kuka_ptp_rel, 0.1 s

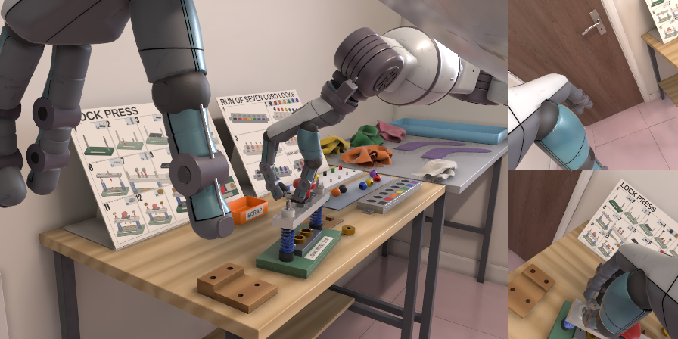R joints 135 48 -88 123 62 -84 77, 708 -103 154, 0 0 -100, 100 -1 0, 16, tips 21 40 153, 34 75 154, 9 76 154. L joints 133 85 -64 123 86 -88 37, 598 428 306, 0 0 -100, -100 0 0, 119, tips 22 14 152, 30 -130 154, 6 -130 154. Torso joints 268. Base. Camera 396 625 387, 45 -86 -24, -88 -47 2

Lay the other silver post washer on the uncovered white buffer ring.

R: PTP_REL {A1 -0.28, A2 0.13, A3 -0.07, A4 0.08, A5 -0.28, A6 0.29, A7 -0.21}
R: GRIP(0.6)
